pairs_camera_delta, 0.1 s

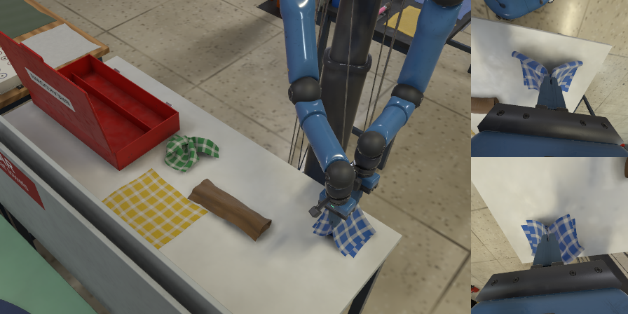R 297 191 1488, 8 65 76, -74 -47 48, 2. L 367 136 1543, -8 77 63, 74 47 -48, 2. Base. Camera 1305, 3 -69 -72

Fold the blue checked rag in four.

R: position x=-3 y=-17 z=-14 rotation rx=-1.7 ry=+2.8 rz=+0.1 grip=-1 | L: position x=+1 y=-15 z=-15 rotation rx=-1.7 ry=+2.8 rz=+0.1 grip=-2 | base forward=+0 left=+0 turn_left=+0.0
